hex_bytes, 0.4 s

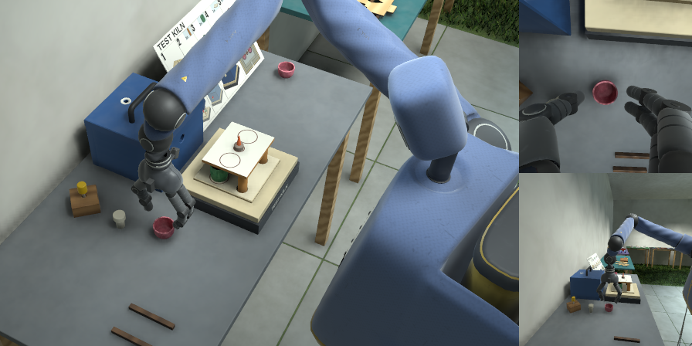R -181 1283 1057, 1 100 0, 90 -1 -44, 69, tips 0 -47 177, 15 45 178, -15 45 178. Base. Camera 2164, 3 73 68, 100 -5 0

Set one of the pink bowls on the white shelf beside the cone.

7AE7E684D8007F47FE8A2800800800800800800800800800800800800
